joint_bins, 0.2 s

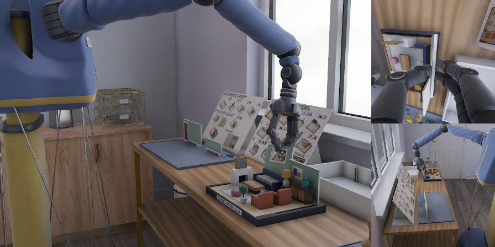R joints 103 38 -132 76 -75 17 113, 819 -492 154, -21 -17 -96, 95 19 -23, 0, tips 0 -12 176, 15 11 178, -15 11 178. Torso joints 815. Base. Camera 196 -1858 508, 19 96 -18, 98 -20 -2

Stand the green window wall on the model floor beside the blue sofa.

127 129 128 127 129 128 127 0 128 128 128 128 128 128 128 128 128 128 128 128 128
